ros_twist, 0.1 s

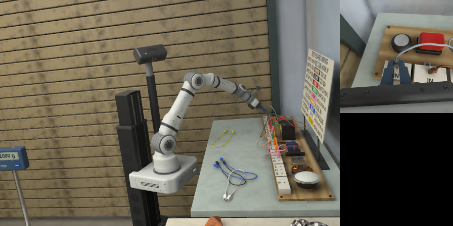R 459 627 899, 59 39 -70, 54 -84 -1, 11. Base. Camera 1146 -1566 1534, -53 81 -25, 85 51 -12

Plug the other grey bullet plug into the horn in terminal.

twist: {linear: {x: 0.002, y: 0.000, z: -0.024}, angular: {x: 0.00, y: 0.00, z: 0.00}}
gripper: {position: 0.000}
cmd_vel: {linear: {x: 0.000, y: 0.000}, angular: {z: 0.00}}
